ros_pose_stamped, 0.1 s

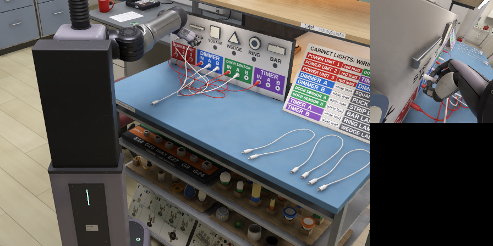R 592 -415 1002, 42 -34 -84, -63 -77 0, 0, tips 13 30 89, 15 48 91, 5 37 53, -9 36 47. Base. Camera -1421 -322 1796, 85 -2 -52, -2 -100 1
pose: {position: {x: 0.5923, y: -0.4148, z: 1.0015}, orientation: {x: 0.903, y: -0.323, z: 0.266, w: 0.094}}
gripper: {position: 0.0004}
thumb: {thumb_x: 0.0135, thumb_y: 0.0297, thumb_z: 0.0893}
index: {index_x: 0.0154, index_y: 0.0481, index_z: 0.0911}
middle: {middle_x: 0.0050, middle_y: 0.0374, middle_z: 0.0528}
ring: {ring_x: -0.0087, ring_y: 0.0360, ring_z: 0.0469}
base: {forward: 0.0000, left: 0.0000, turn_left: 0.000}

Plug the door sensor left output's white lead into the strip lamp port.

pose: {position: {x: 0.6016, y: -0.4196, z: 1.0033}, orientation: {x: 0.902, y: -0.321, z: 0.273, w: 0.096}}
gripper: {position: 0.0000}
thumb: {thumb_x: 0.0176, thumb_y: 0.0488, thumb_z: 0.0779}
index: {index_x: 0.0194, index_y: 0.0288, index_z: 0.0774}
middle: {middle_x: 0.0050, middle_y: 0.0374, middle_z: 0.0529}
ring: {ring_x: -0.0087, ring_y: 0.0359, ring_z: 0.0469}
base: {forward: 0.0002, left: 0.0001, turn_left: 0.000}
